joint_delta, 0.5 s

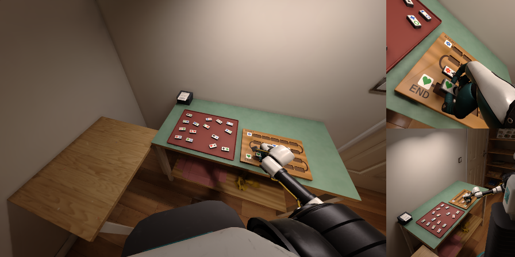R joints -22 46 102 14 -51 53, 356 -490 56, 0 0 -100, 86 -51 0, 13, tips 17 27 106, 17 66 108, 6 45 63, -10 42 56, -22 41 51. Torso joints 443. Base. Camera 67 -22 744, 65 -14 -75, -21 -98 0

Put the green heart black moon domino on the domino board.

R528455451492527446487t500505498i501493497m500500500r500500500l500500500 B500500500
